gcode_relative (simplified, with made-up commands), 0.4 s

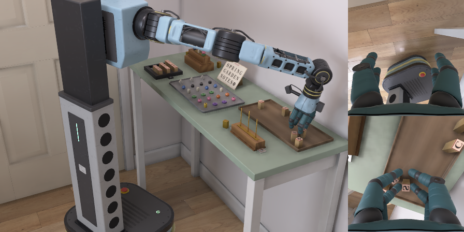R 286 -696 869, -1 21 -98, 100 5 0, 10, tips 19 -14 131, 19 12 130, -19 16 131, -19 -16 131. L 145 377 465, 0 0 -100, 87 -49 0, 112, tips 19 66 131, 19 -66 131, -19 -66 131, -19 66 131. Base. Camera -977 -1303 1626, 64 61 -47, 69 -73 -1

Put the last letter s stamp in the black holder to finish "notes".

T1 G91 G1 X-0.5 Y0.2 Z26.8 A0.0 B0.0 C0.0 S13.7
